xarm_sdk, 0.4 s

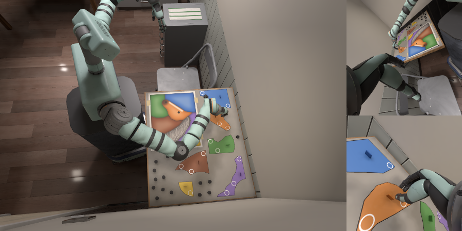R 610 -268 44, 1 0 -100, 97 -24 1, 16, tips 13 25 105, 18 54 105, 4 53 105. L 401 269 283, 0 0 -100, -27 96 0, 81, tips 13 10 103, 18 -89 104, 3 -90 105. Base. Camera 161 -578 1137, 16 33 -93, 94 -32 4
right.set_servo_cartesian([610.0, -268.0, 43.7, 179.5, -0.3, 76.3])
right.set_gripper_position(172)
right.move_thumb(12.8, 24.7, 104.8)
right.move_index(17.7, 53.8, 105.5)
right.move_middle(3.5, 53.4, 105.5)
left.set_servo_cartesian([401.2, 269.5, 283.0, -180.0, -0.2, -164.4])
left.set_gripper_position(850)
left.move_thumb(12.8, 10.3, 103.3)
left.move_index(17.8, -89.0, 104.3)
left.move_middle(3.4, -89.5, 105.2)
base.move(0.0, 0.0, 0.0)

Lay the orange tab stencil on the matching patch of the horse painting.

right.set_servo_cartesian([599.6, -258.6, 41.8, 180.0, -0.6, 76.3])
right.move_thumb(12.7, 24.6, 104.8)
right.move_index(17.7, 53.9, 105.8)
right.move_middle(3.5, 53.3, 105.5)
left.set_servo_cartesian([401.1, 269.6, 283.0, -180.0, -0.2, -164.4])
